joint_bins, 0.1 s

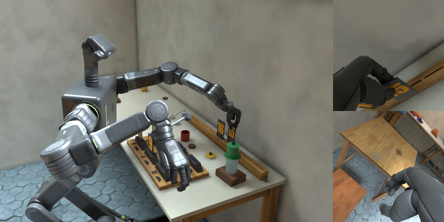R joints 127 79 -101 106 -115 101 -107, 433 -501 290, 0 0 -100, 58 -82 0, 23, tips 15 28 124, 23 65 125, 7 66 126, -10 40 66, -22 39 59. L joints 106 14 -108 62 70 -75 82, 673 124 178, 1 1 -100, -87 -50 -1, 0, tips 14 -39 124, 24 -52 126, 6 -54 125, -10 -40 61, -21 -40 56. Torso joints 266. Base. Camera 469 -1246 850, -9 91 -40, 100 9 -1

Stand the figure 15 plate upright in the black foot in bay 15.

128 128 128 128 128 127 128 60 128 128 128 128 128 128 128 128 128 128 128 128 128 128 128 132 138 127 154 126 122 142 0 128 128 128 128 128 128 128 128 128 128 128 126 128 128 127 129 128 128 128
